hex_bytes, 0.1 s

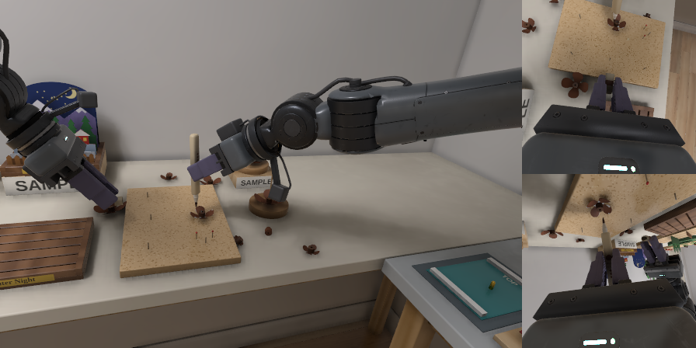R -83 245 541, -73 59 34, -43 0 -90, 15. L -229 284 490, 59 79 20, 32 0 -95, 16. Base. Camera 354, 4 41 91, 100 -10 0

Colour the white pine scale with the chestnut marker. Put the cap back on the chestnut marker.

81F832804800800800FFC800800800800800800FFF800800800
